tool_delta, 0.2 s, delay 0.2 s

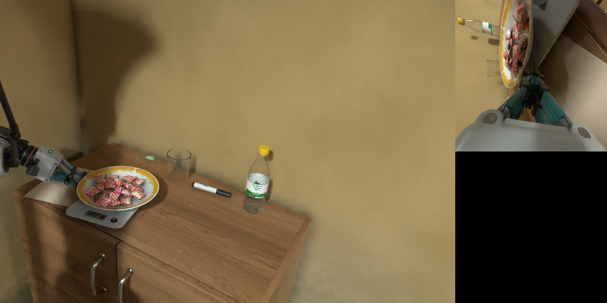R -355 630 916, 87 48 11, -48 87 -7, 0. Camera 659, 6 46 89, 99 -12 0

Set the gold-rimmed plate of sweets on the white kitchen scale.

R502499505500500500500
